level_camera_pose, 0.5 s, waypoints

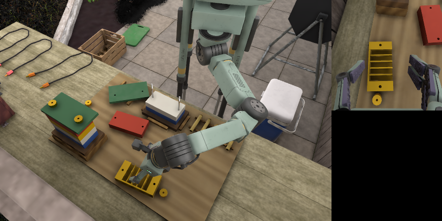R -81 721 320, -46 86 22, 42 -1 91, 95. Base. Camera 824, 0 80 61, 100 0 0
R480680330454586522542499591095 B500500500

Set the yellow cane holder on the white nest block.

R478685326454586520540500592095
